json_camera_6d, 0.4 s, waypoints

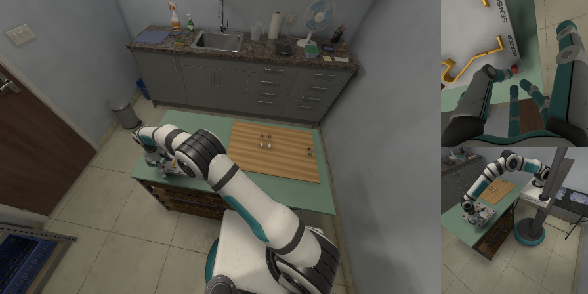R -334 86 891, -4 55 84, -99 11 -11, 21, tips 0 -18 146, 98 -32 140, 11 15 146, -12 15 146, -98 -32 140. Base. Head 12 54. Camera 1699, 0 -58 -81
{"arm": {"position": [-0.334, 0.086, 0.891], "rotation": [0.154, 0.831, -0.535, -0.987, 0.109, -0.114], "gripper": 0.021, "thumb": [0.000, -0.018, 0.146], "index": [0.098, -0.032, 0.140], "middle": [0.011, 0.015, 0.146], "ring": [-0.012, 0.015, 0.146], "little": [-0.098, -0.032, 0.140]}, "base": [0.000, 0.000, 0.000], "head": [0.201, 0.949]}

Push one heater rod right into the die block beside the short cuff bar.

{"arm": {"position": [-0.334, 0.084, 0.888], "rotation": [0.154, 0.825, -0.543, -0.988, 0.114, -0.107], "gripper": 0.024, "thumb": [0.000, -0.020, 0.146], "index": [0.112, -0.037, 0.129], "middle": [0.012, 0.016, 0.146], "ring": [-0.012, 0.016, 0.147], "little": [-0.112, -0.037, 0.130]}, "base": [0.000, 0.000, 0.000], "head": [0.202, 0.949]}
